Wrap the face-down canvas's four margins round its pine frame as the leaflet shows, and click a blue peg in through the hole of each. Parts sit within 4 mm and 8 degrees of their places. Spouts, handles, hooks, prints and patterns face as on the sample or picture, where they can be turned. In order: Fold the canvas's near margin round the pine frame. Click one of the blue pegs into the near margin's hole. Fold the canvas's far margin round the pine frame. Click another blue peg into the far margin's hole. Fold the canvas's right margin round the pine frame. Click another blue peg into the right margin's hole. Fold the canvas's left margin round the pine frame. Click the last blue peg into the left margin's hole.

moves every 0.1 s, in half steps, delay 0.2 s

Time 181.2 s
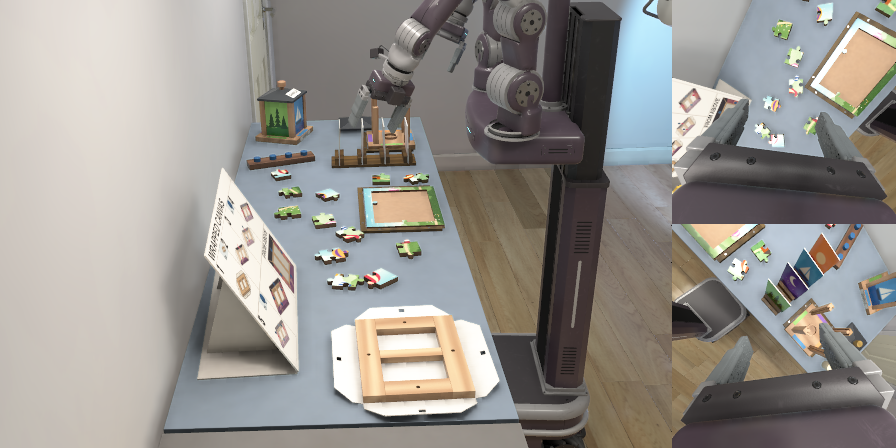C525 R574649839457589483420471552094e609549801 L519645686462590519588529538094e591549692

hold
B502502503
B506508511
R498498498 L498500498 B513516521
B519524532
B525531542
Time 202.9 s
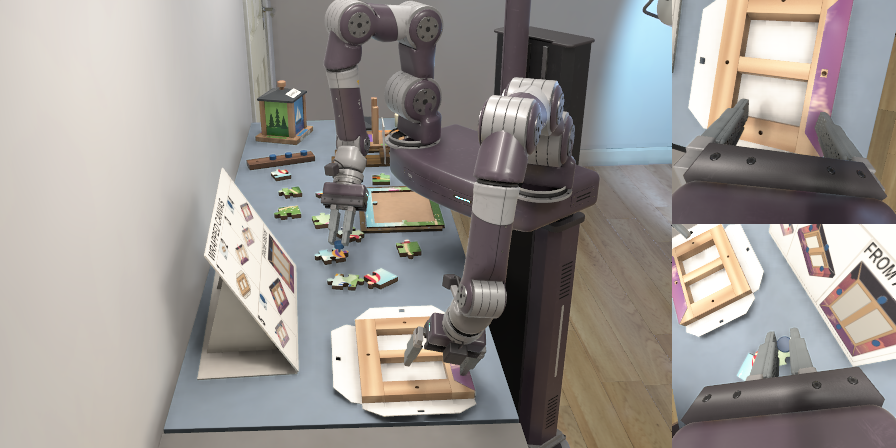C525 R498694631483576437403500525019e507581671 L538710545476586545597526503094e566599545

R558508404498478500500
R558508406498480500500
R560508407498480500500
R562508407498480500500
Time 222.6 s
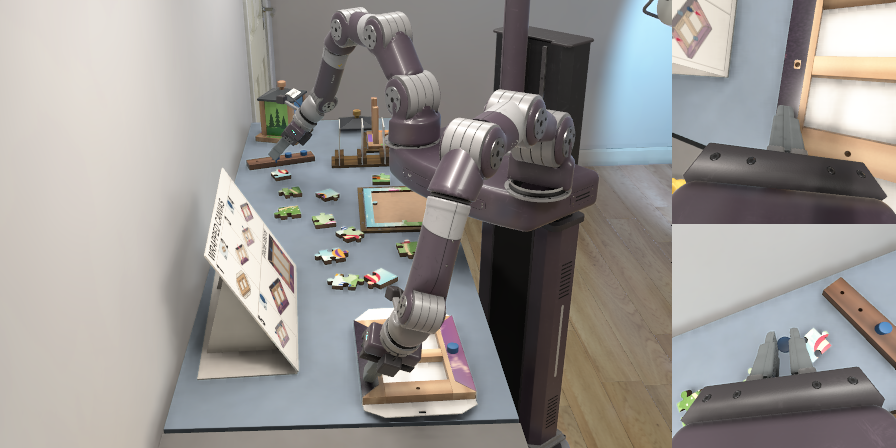C525 R451697784434574513518499598019e510599744 L508713543465583543592538502000e552609548

R521490386498466502500
R521490386498468502500
R522492384498468500500
R522492384498468500500
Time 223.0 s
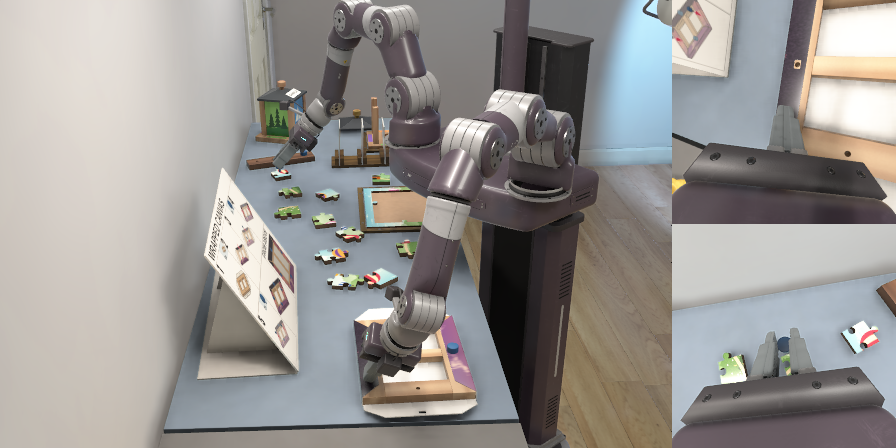C525 R456695760433574497495499600019e512592736 L508713543465583543592538502000e552609548

R523492386498470500500
R523494386498470500500
R523496386500470502500
R526496385500470502500
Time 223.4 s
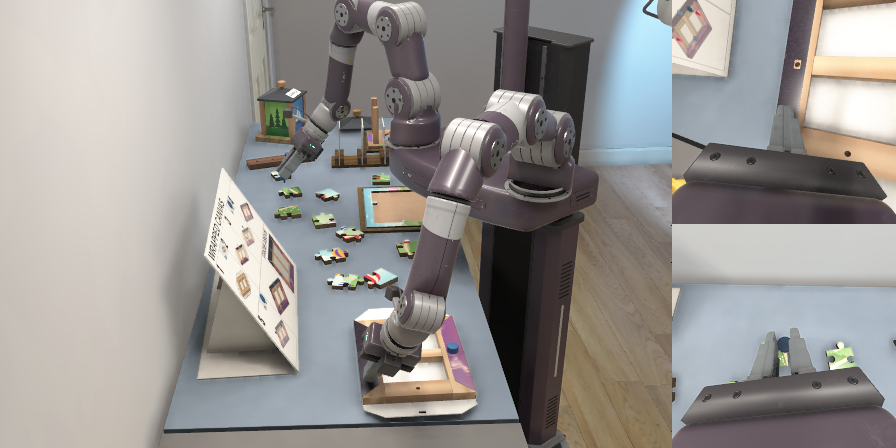C525 R460694736436575482473500596019e513587728 L508713543465583543592538502000e552609548

R527494387498470500500e491486467 Le500504500
R527496387498470500500
R527498389498472500500
R527498389498472500500
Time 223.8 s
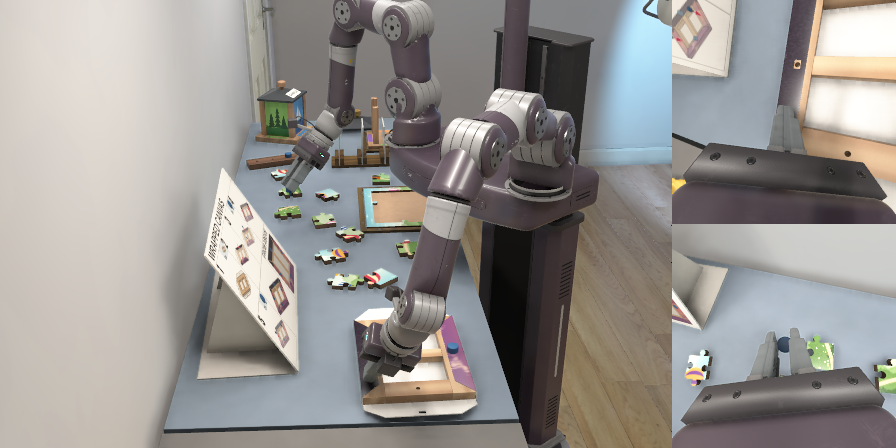C525 R465693712441575469453499588019e512584719 L508713543465583543592538502000e552609549

R529498388498472500500
R529498388498472502500
R529498390498472502500
R530500392498472500500e484500443 Le500506500
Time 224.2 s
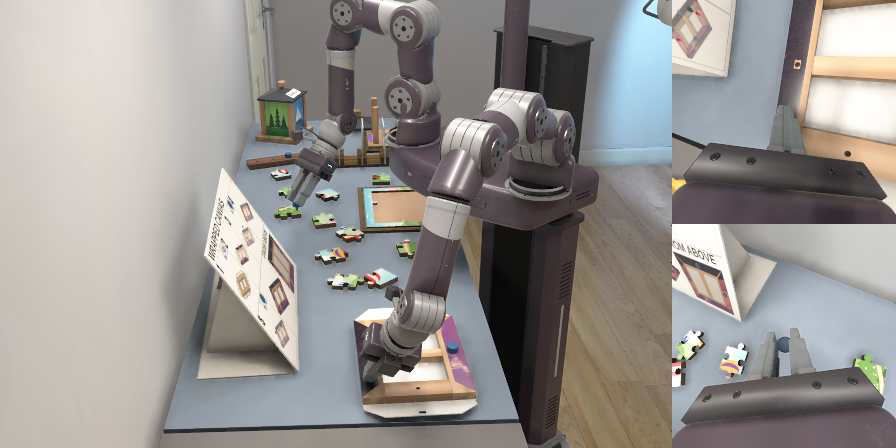C525 R471694688449575458436500577019e510582709 L508713543465583543592538502000e552609549

R531500390500474500500
R530502392500474500500
R532502392498474500500
R532502392498474500500
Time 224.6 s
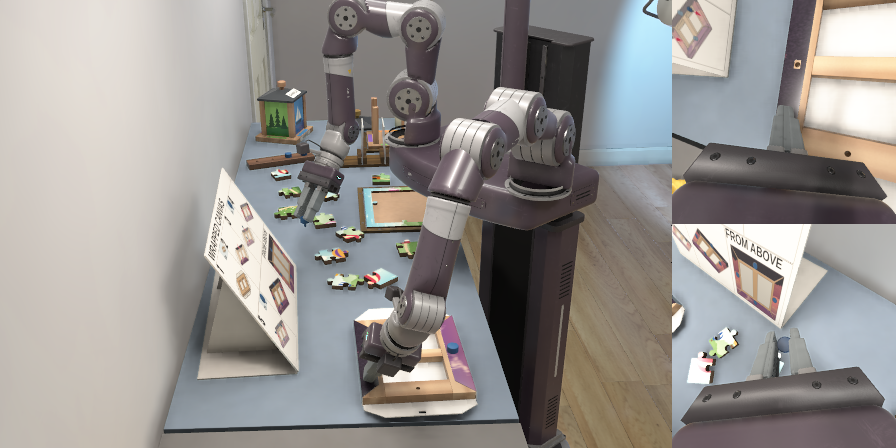C525 R476694665458575449423499563019e508582695 L508713543465583543592538502000e552609549

R530502394498474502500
R532502392498474502500
R534504395498476500500
R532504392498476500500
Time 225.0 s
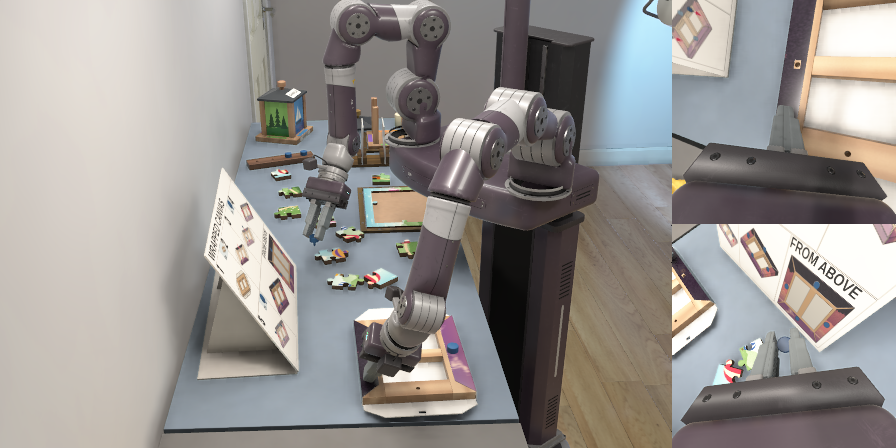C525 R483695642468575442412499548019e509583680 L508713543465583544592538502000e552609549

R532504394498476500500
R534506395500476500500
R534506395500476500500
R534506395498476500500
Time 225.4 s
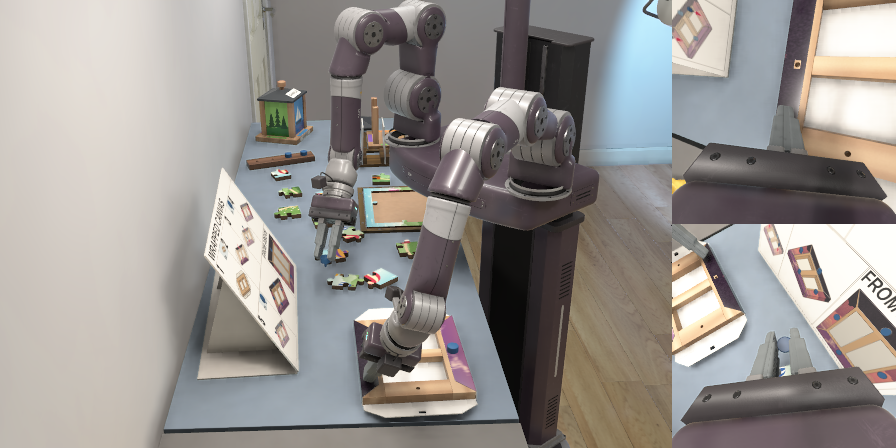C525 R489696619478575437405499532019e513585666 L508713543465583544592538502000e552609549

R534508395498476500500
R535510397498478500500
R536510395498478500500
R536512395498478500500
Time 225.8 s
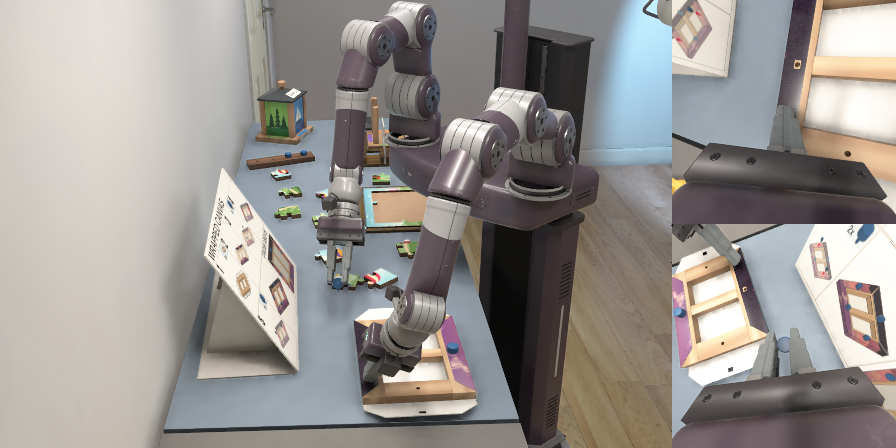C525 R496698596490575434401499515019e515589653 L508713543465583544592538502000e552609549

R537516400500478500500
R535518405500480500500
R529518425498484500500
R521518451498488500500
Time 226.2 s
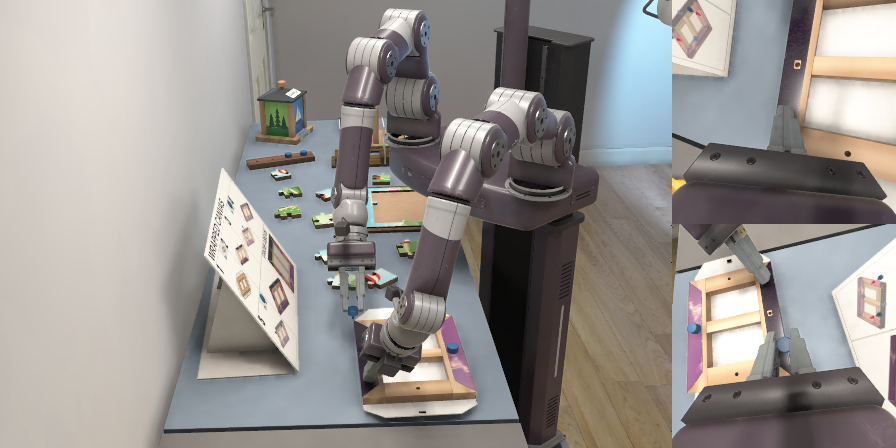C525 R504702574500575434400499499019e517595640 L508713543465583544592538502000e552609549

R512512474
R505506487500498500500
R503502495
hold
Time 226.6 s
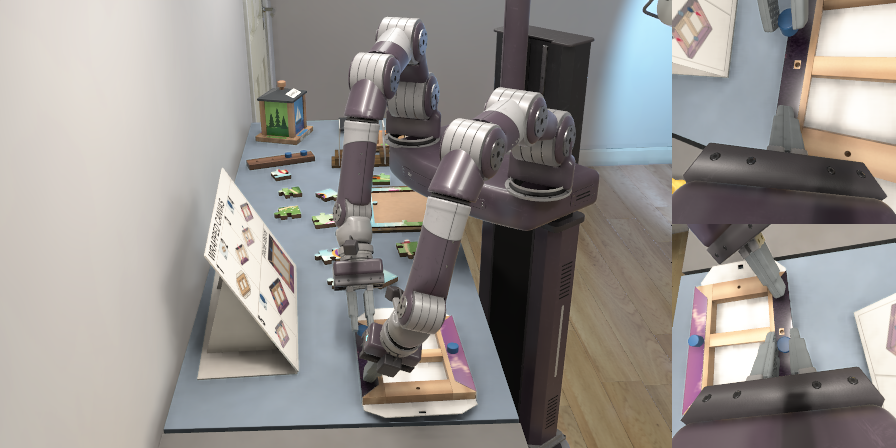C525 R507705564505574433400500492019e518601633 L508713543465583544592538502000e552609549

R502500500
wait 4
R500500502
R500502502
hold
hold
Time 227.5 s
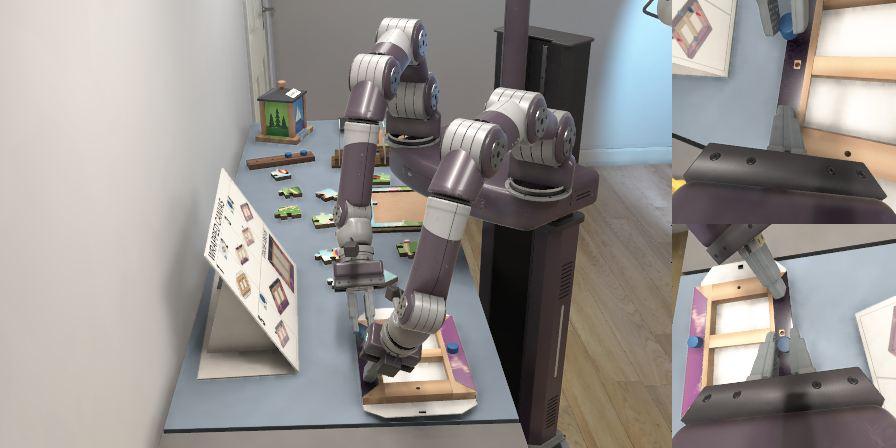C525 R507705564505574433400500492019e518601633 L508713543465583544592538502000e552609549

hold
R506502483
R509508467
R509512467
R507512477
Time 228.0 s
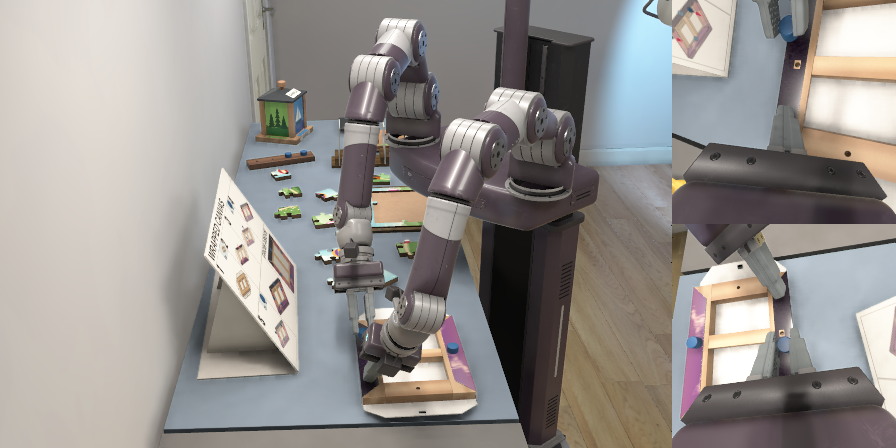C525 R508706563505574433400500492019e518602632 L508713543465583544592538502000e552609549

R505514489
R503516497
R500516500
R502520502
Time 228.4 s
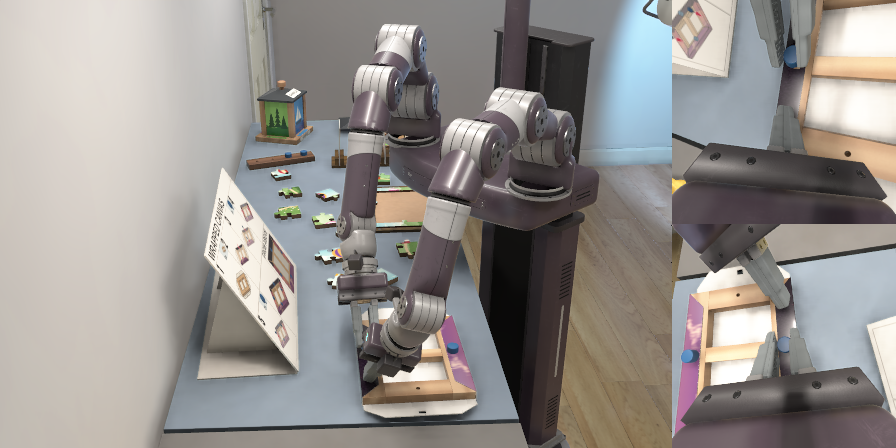C525 R509709557505575434400500492019e519606628 L508713543465583544592538502000e552609549

R498522500
R498524500
R498520500
R500518502502500500500
